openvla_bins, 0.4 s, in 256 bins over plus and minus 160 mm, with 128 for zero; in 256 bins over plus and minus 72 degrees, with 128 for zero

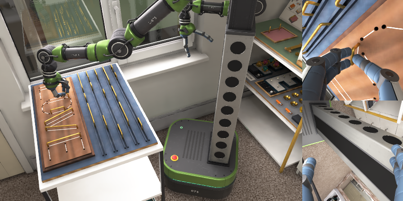R 264 -293 1576, 60 79 14, 75 -50 -43, 126, tips 0 -75 146, 12 74 147, -12 74 147. L -435 -42 1439, 20 44 87, -35 86 -36, 1, tips 0 8 145, 12 -10 147, -12 -10 147. Base. Camera 1754, -5 -75 -67

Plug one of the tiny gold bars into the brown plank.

128 128 128 128 128 128 255 128 128 128 128 128 128 128 128 128 127 125 123 128 128 128 8 128 138 132 128 119 131 128 119 131 128 128 128
